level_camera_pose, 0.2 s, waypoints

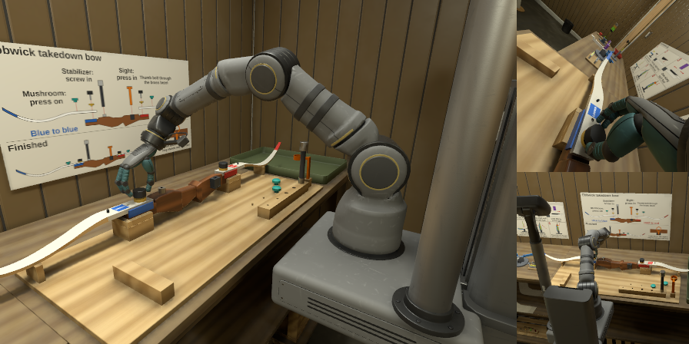R -293 267 691, 0 100 1, -76 1 -65, 34, tips 13 16 104, 20 62 105, 6 62 105. Base. Camera 388, 1 29 96, 100 -3 0
R427567423500600501424501435034t500500500i500500500m500500500 B500500500

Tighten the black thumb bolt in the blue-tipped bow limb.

R427567423500600500461500408029t500500501i500495500m500494500 B501501500
